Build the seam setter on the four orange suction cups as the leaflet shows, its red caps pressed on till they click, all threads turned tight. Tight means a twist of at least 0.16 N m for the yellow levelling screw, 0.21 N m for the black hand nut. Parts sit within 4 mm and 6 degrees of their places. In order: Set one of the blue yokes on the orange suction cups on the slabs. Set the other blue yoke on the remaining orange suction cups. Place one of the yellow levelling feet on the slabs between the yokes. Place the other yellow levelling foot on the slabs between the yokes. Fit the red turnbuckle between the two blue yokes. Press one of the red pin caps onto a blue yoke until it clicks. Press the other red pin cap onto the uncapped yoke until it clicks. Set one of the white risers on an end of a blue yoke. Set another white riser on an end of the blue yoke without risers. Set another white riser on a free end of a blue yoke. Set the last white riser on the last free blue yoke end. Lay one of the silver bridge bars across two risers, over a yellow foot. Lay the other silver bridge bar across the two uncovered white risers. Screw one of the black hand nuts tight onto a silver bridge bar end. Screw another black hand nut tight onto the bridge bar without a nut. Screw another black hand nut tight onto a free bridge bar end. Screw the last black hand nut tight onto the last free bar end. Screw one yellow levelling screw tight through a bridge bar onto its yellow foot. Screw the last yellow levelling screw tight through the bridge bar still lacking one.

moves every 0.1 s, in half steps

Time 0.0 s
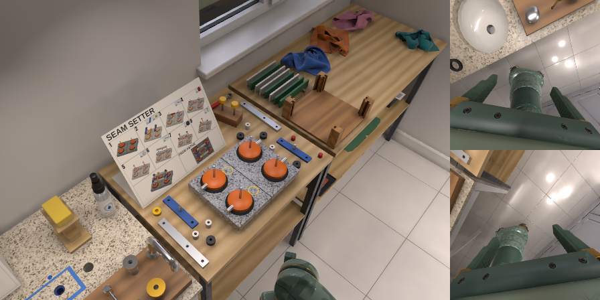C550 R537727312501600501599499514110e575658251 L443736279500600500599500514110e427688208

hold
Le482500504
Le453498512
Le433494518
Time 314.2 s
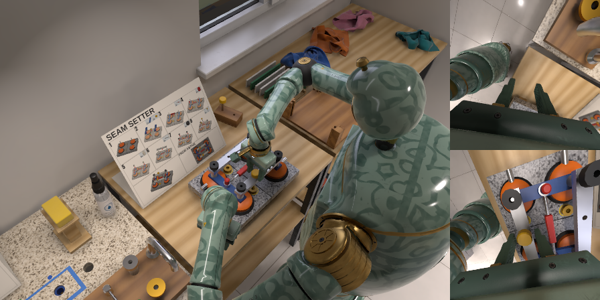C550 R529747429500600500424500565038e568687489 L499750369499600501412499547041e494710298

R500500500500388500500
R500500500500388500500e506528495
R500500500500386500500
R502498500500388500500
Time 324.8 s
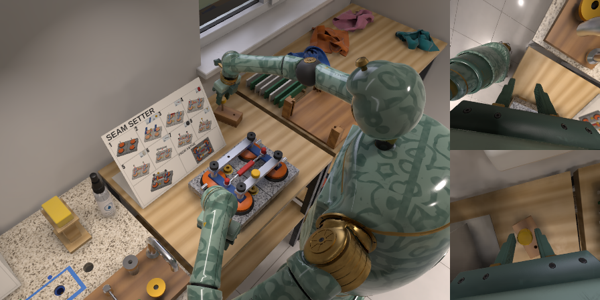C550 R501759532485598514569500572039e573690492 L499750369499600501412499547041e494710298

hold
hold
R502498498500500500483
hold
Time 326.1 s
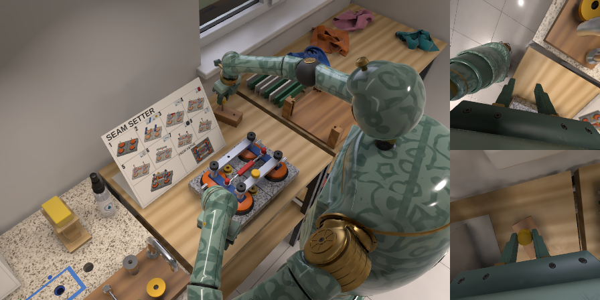C550 R501760532485598514569500572029e573690492 L499750369499600501412499547041e494710298

R502478500
R502452498500498500500
R501426488500486498500
R501416472498472496500
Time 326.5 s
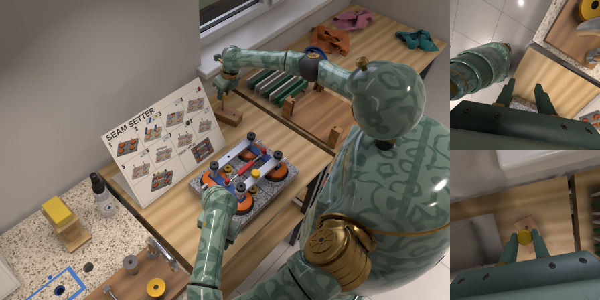C550 R502751531485598514566499575029e576686495 L499750369499600501412499547041e494710298

R503432447497448494500e524468522
R503458427497424492500e522478516
R505472419495414492500
R504474417495412494500
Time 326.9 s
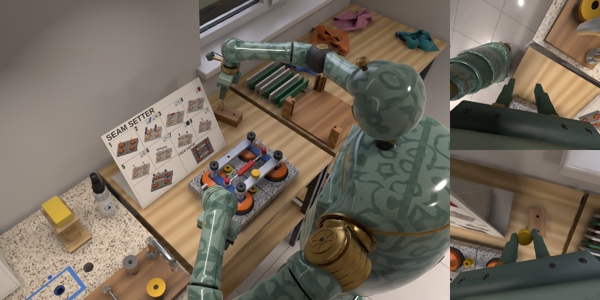C550 R502740517485599505521498598029e581681498 L499750369499600501412499547041e495710298

R504476417496412496500
R506478417498412498500
R506476415498410500500
R506476417498410500500
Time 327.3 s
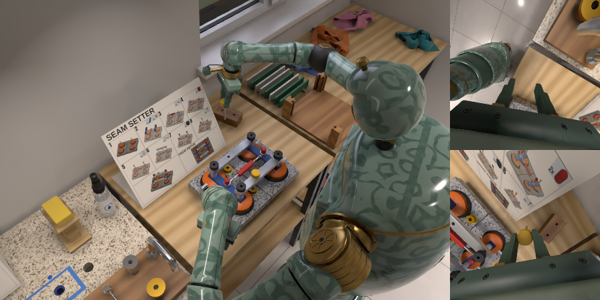C550 R503734499487599494457499590029e583681499 L499750369499600501412499547041e495710298

R504476417498410500500
R504476417500412500500
R506476417500412500500
R507476421500414500500
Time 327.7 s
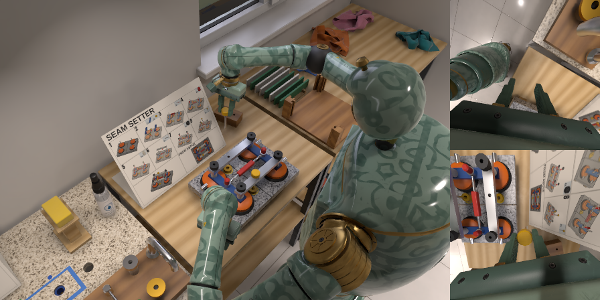C550 R504729482493599488410499543029e580681498 L499750369499600501412499547041e495710298

R507476421500414500500
R509476421500412498500
R509476423498414498500
R507476423496414498500
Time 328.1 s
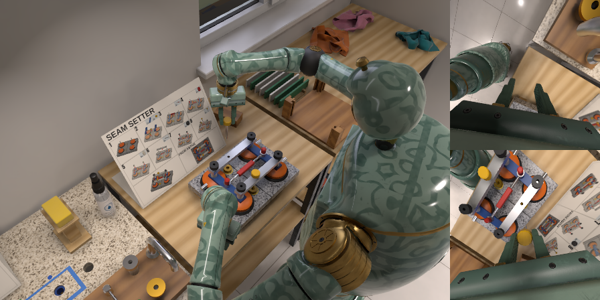C550 R506724465503599486402500479029e572680493 L499750369499600501412499547041e495710298

R507480425496416496500
R508484431494422497500
R506502451494446499500
R504518476496474498500
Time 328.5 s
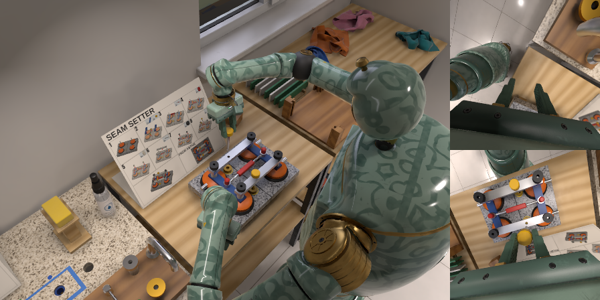C550 R507722450513598487428500430029e565680487 L499750369499600501412499547041e495710298

R503516492498490498500
hold
hold
hold
hold
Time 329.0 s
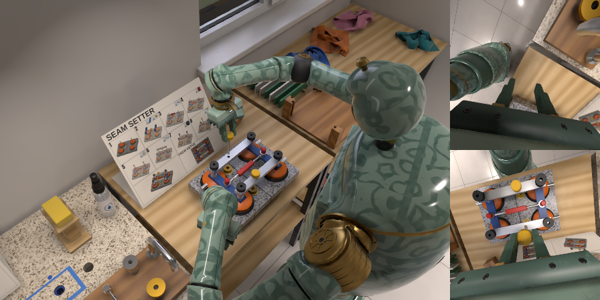C550 R507724449514598487431500427029e564682486 L499750369499600501412499547041e495710298

R502506502
R502512504
R502518504
R500520504
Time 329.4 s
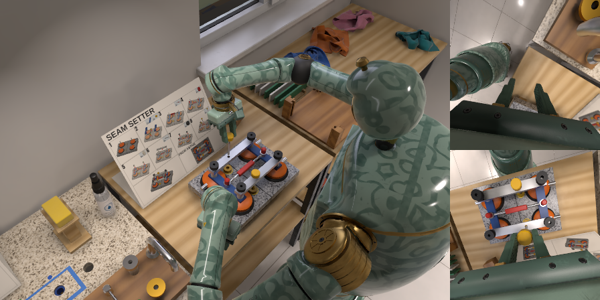C550 R507727450514598487431500427029e565684487 L499750369499600501412499547041e495710298

R500518502
R500514500
R502508498
hold
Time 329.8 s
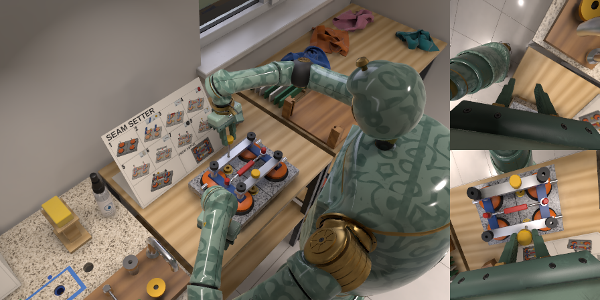C550 R507730450514598487431500427029e565686486 L499750369499600501412499547041e495710298

hold
hold
R502522500500500502500
R502546500
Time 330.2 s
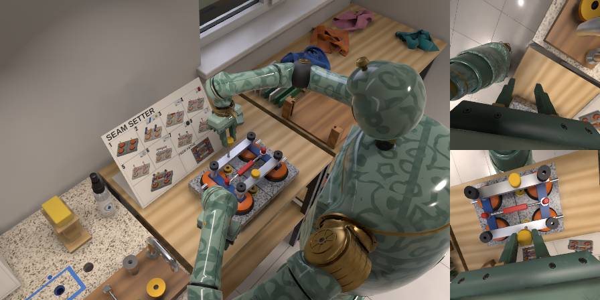C550 R507733450513598487431500427029e565688486 L499750369499600501412499547041e495710298

R502556500
R500550500
R500538500
R500528500
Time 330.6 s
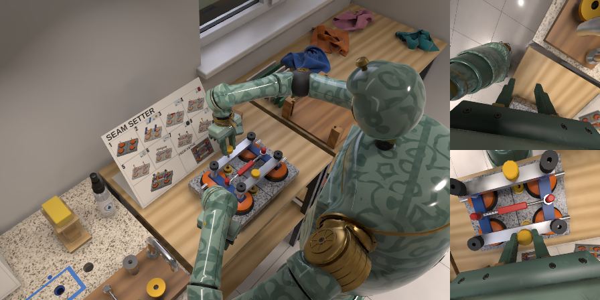C550 R507743450513598487431500427029e567695485 L499750369499600501412499547041e495710298

R500522500
R500518500
R502510500
hold
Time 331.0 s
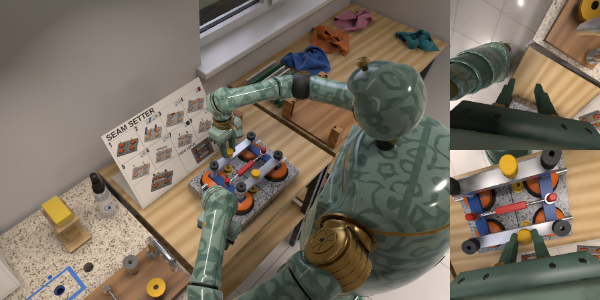C550 R507746450513598487431500427029e567697484 L499750369499600501412499547041e495710298

hold
hold
R500504502500500500510
hold
hold
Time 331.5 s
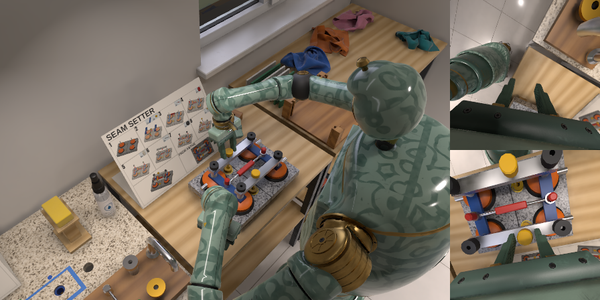C550 R507747450513598487431500427039e567698484 L499750369499600501412499547041e495710298

hold
R502496498502500502500
R502496498507500505500
R500498500511500511500
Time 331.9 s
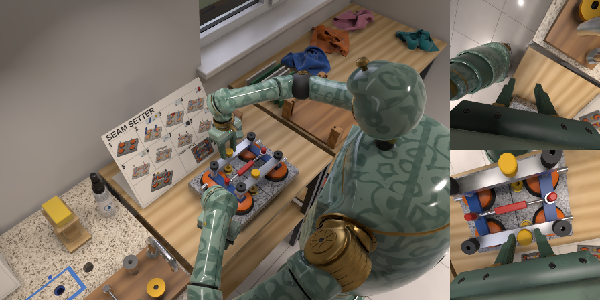C550 R507746450512599489431500427039e567698484 L499750369499600501412499547041e495710298

R500500500516500517500
R502498498516500517500
R502498498511500513500
R500498500507500507500
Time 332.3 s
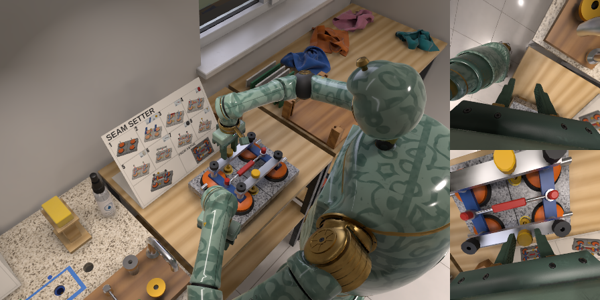C550 R507746450500600499431500427039e570698486 L499750369499600501412499547041e495710298

hold
hold
hold
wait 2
R502500500500476500500
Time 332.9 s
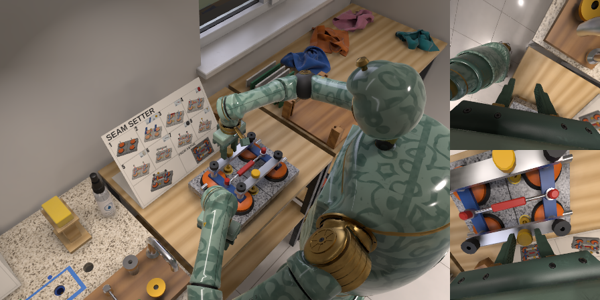C550 R507746450499600501433500426039e570698486 L499750369499600501412499547041e495710298

R502500500500450500500
R502500498500426500500
R500500500500410500500
R500498500500402500500
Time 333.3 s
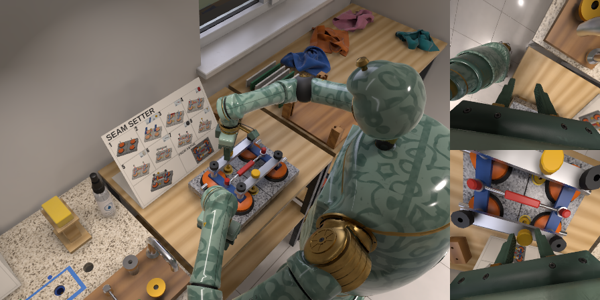C550 R507746450500600500485500401039e570701485 L499750369499600501412499547041e495710298

R502500500500402500500
R502500500500418500500e503522490
R502500500500440500477
R500498498500468500500
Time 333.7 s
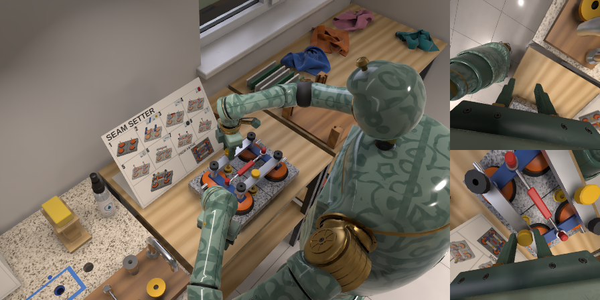C550 R507746450500600500539501408029e570705483 L499750369499600501412499547041e495710298

R500498498500490500500
hold
R500498498500504502500
R500498498500526502500
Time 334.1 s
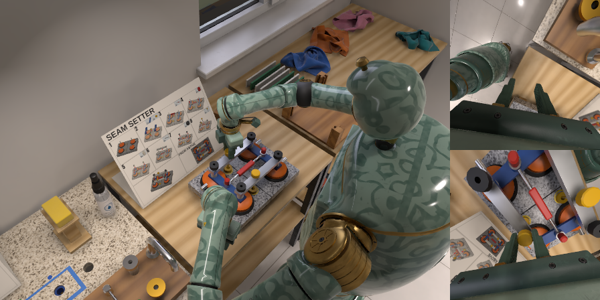C550 R507746450499600500538501407028e571705483 L499750369499600501412499547041e495710298

R500498498500556500500
R500498498500584500500
R500498498500606500500
R500498500500614500500
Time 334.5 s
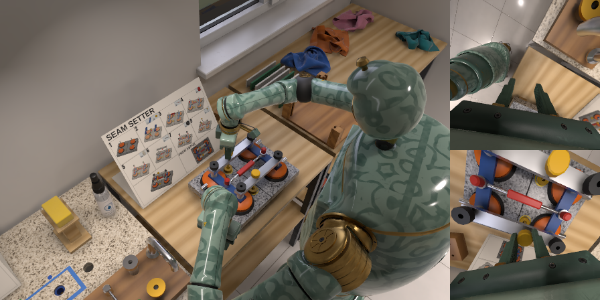C550 R507746450499600500472500404028e570701485 L499750369499600501412499547041e495710298

R500498500500616500500e499482508
R500498500500616500500
R500498500500616500500
R500498500500616500500
